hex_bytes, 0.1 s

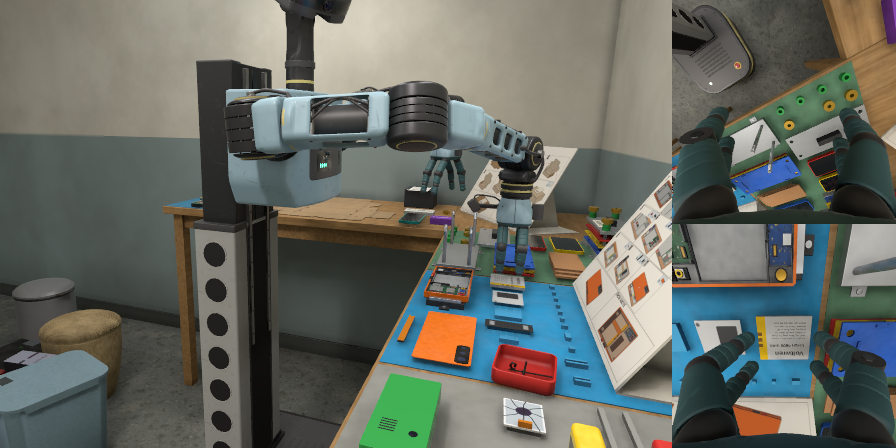R 359 268 895, 0 100 -1, 34 1 94, 60, tips 19 -38 131, 19 38 131, -19 38 131, -19 -38 131. L 306 167 1278, 0 100 0, 76 0 65, 112, tips 19 66 131, 19 -66 131, -19 -66 131, -19 66 131. Base. Camera 321, 0 21 98, 100 -1 0

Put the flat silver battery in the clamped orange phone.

8008018068008008008508007D980D80085680D80084780D8007B680D800800800800800800000800800800800800800800800800800800800800800800
